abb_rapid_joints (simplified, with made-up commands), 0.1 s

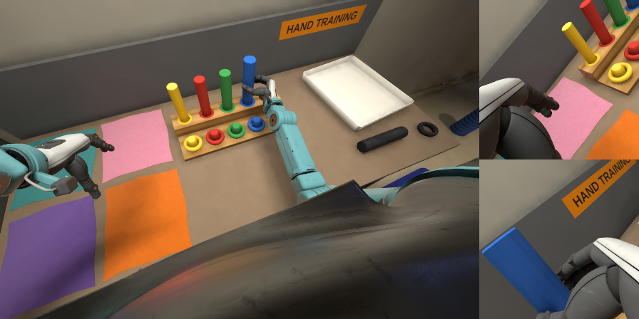R joints 16 0 10 82 19 -12 63, 633 -278 950, 84 52 -17, 53 -85 0, 35, tips 15 21 124, 21 71 125, 4 72 125. L joints 38 51 -36 139 42 -91 46, 399 197 1032, 0 0 -100, -97 26 0, 96, tips 15 12 123, 21 -106 124, 4 -106 125. Torso joints 371. Base. Head -22 61. Camera 108 -25 1410, 45 -18 -87, -38 -93 0
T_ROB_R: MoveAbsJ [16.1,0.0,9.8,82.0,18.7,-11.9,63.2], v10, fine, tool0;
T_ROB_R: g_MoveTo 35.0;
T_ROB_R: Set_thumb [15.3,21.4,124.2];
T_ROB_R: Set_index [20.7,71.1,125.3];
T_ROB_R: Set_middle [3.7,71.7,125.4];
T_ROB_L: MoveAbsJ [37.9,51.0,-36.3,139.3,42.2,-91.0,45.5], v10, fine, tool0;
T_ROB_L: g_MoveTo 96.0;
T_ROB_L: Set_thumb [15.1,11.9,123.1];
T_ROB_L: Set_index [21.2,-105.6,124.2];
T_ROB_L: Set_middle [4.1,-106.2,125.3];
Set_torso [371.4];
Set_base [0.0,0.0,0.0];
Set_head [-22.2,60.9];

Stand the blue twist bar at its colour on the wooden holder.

T_ROB_R: MoveAbsJ [16.1,0.3,9.4,80.8,19.1,-10.8,63.2], v50, fine, tool0;
T_ROB_R: g_MoveTo 20.4;
T_ROB_R: Set_thumb [19.6,52.6,114.1];
T_ROB_R: Set_index [20.2,50.5,119.3];
T_ROB_R: Set_middle [4.0,60.1,121.4];
T_ROB_L: MoveAbsJ [37.9,51.1,-36.2,139.3,42.2,-91.0,45.6], v10, fine, tool0;
T_ROB_L: Set_index [21.2,-105.6,124.3];
